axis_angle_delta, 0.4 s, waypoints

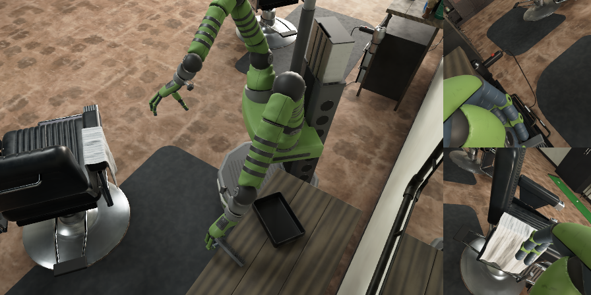R 550 73 977, 0 0 -100, 100 0 0, 118, tips 15 -28 141, 23 110 144, 6 110 144. L 440 644 835, -4 -6 -100, -85 -53 7, 28, tips 15 -20 147, 23 -63 144, 6 -63 144. Camera 566 1235 2048, -14 -64 -75, -98 19 2

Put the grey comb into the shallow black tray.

right position: 0.0 0.0 0.0; rotation: -0.57 0.82 0.04 0.1
left position: 1.2 -0.1 0.1; rotation: 0.07 -0.03 1.00 7.5; gripper: 2.7; thumb: 0.0 -0.2 0.0; index: 0.0 0.0 0.0; middle: 0.0 0.0 0.0
